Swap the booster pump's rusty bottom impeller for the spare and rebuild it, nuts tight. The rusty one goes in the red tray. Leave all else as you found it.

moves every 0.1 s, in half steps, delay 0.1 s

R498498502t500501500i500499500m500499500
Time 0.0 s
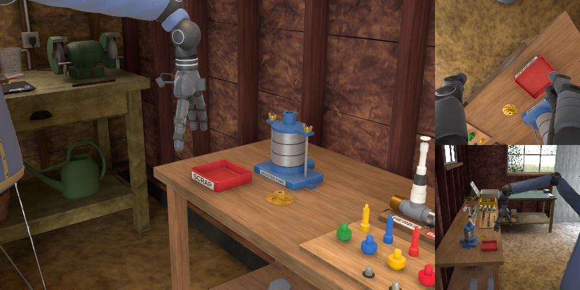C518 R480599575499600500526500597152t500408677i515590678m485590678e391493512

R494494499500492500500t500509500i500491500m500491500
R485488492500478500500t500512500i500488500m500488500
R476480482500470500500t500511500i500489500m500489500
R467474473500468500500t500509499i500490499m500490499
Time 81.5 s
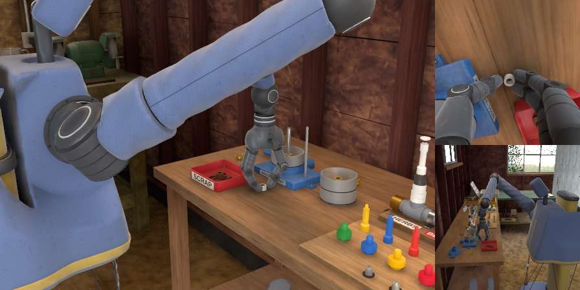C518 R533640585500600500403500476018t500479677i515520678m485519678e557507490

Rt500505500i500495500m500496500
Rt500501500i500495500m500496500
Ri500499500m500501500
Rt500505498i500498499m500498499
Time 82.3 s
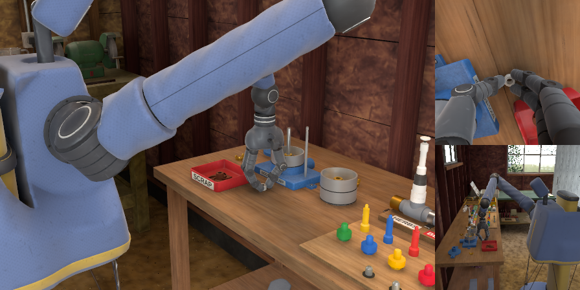C518 R533640585500600500403500476008t500484676i515515678m485515678e557507490

hold
hold
R497488501
R497474501e493486491
R499448502e483472484
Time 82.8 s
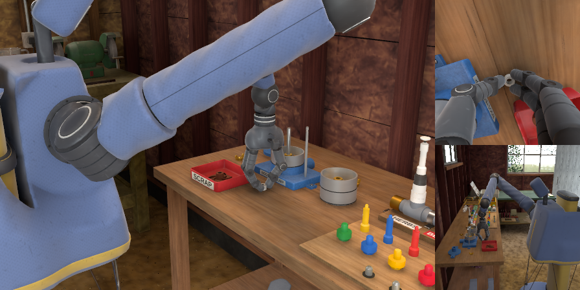C518 R533639585500600500403500476008t500484676i515515678m485515677e557506489

R502424505e476464479
R510406513e472460479
R517398522e469456487
R525398533e470458500
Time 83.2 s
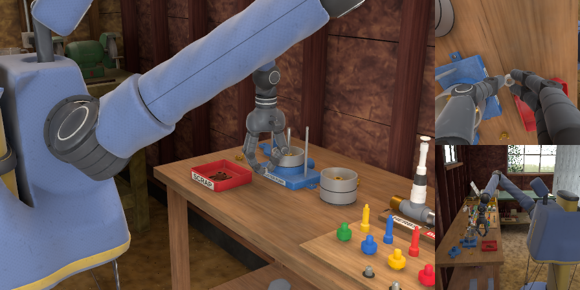C518 R534624586500600500403500476008t500484676i515515678m485515677e551498485

R535402541e471462512
R541412550e476466526
R547424557e480470541
R554442562e486478553
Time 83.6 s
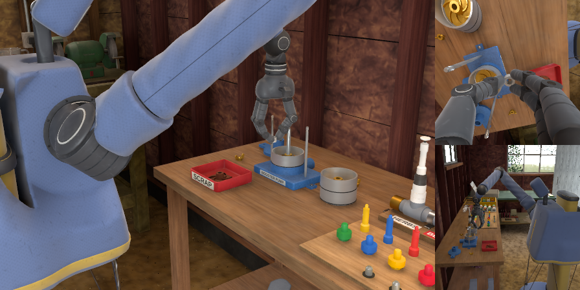C518 R542604594500600500403500476008t500484676i515515678m485515677e545489488

R552462562e493488558
R539492547e502502546
R523514527
R509514510
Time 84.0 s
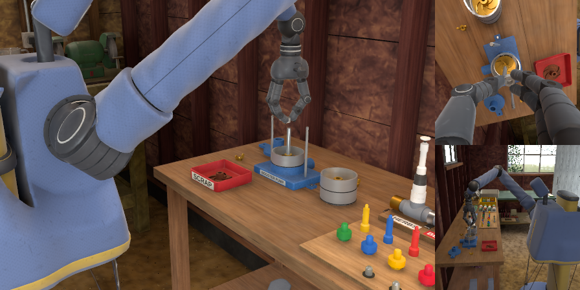C518 R553596607499600500403499476008t500484676i515515678m485515677e542486499

hold
R496498500
hold
hold
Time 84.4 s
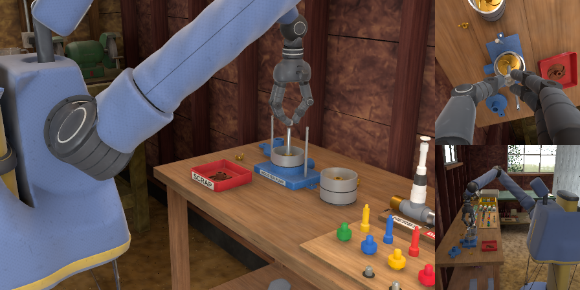C518 R554598608500600500403500476008t500484676i515515678m485515677e543487501

hold
R497504501
R497510501
R497516501
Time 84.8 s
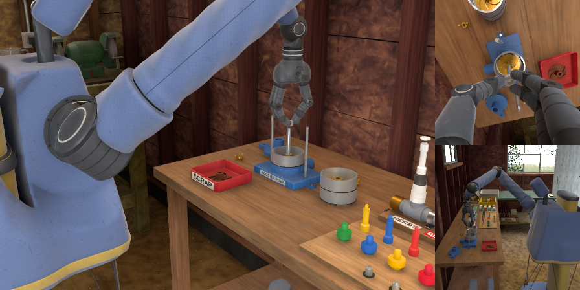C518 R554599608500600500403500476008t500484676i515515678m485515677e543487501

R497520501
R497524501
R497532501
R497546501
